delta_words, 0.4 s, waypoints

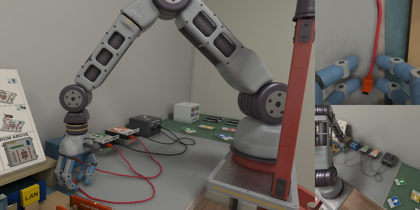R -219 332 593, 1 100 0, -54 0 -84, 24, tips 18 -20 147, 18 20 146, -18 19 146, -18 -19 146. Base. Camera 346, 1 15 99, 100 -6 0

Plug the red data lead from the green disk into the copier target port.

R tipaway 0 close 15t500509499i500493500m500493500r500507500 B500499500
